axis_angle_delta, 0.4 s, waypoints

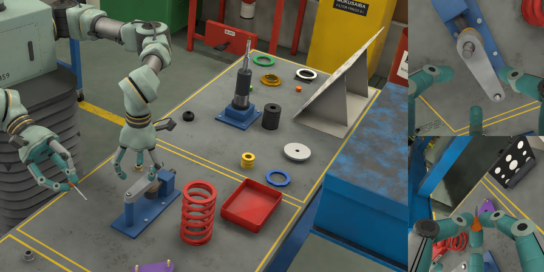R 592 -180 243, 90 8 -44, -40 -26 -88, 8, tips 0 -12 146, 11 6 146, -10 6 146. L 582 30 153, -1 0 -100, 98 20 -1, 63, tips 0 39 147, 34 -19 146, -34 -20 146. Base. Camera 1343 -671 995, -51 64 -57, 75 66 7

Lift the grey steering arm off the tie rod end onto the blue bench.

right position: 0.0 0.0 0.0; gripper: 0.0; thumb: 0.0 0.9 -0.4; index: -1.9 -0.7 -1.1; middle: 2.0 -0.9 -1.3
left position: 0.2 -0.1 -4.1; rotation: -0.13 -0.32 -0.94 1.1; thumb: 0.0 0.0 0.0; index: 0.1 0.0 0.0; middle: 0.0 0.0 0.0
base: 0.0 0.0 0.0
